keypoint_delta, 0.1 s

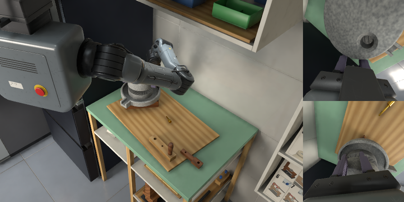R 25 951 1201, 4 97 24, -29 24 -93, 38. L -141 953 1250, 12 97 21, -27 23 -93, 39. Base. Camera 1125, 0 67 74, 100 -1 0

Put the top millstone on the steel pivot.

R488501507484499501487497510 L511497498518498503515499494 B500500500
